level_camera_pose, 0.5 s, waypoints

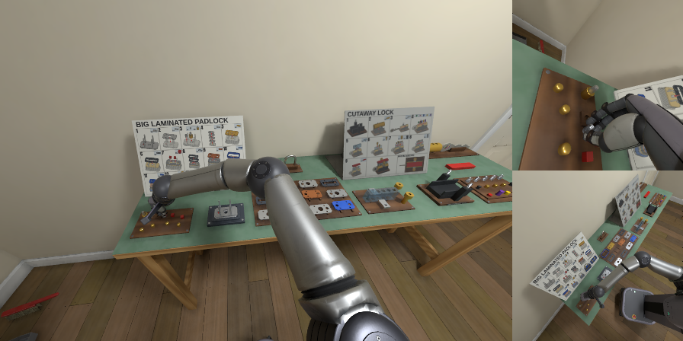R -332 519 379, 0 100 0, -84 0 55, 3, tips 13 32 105, 20 51 106, 5 45 105, -8 34 55. Base. Head -32 40. Camera 543, 0 64 77, 100 0 0
R417630345500600500416500555003t500500500i500500500m500500500r500500500 B500500500 E500500

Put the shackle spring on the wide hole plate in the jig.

R418624345500600500417500555000t501506498i499494498r500500496 E501500
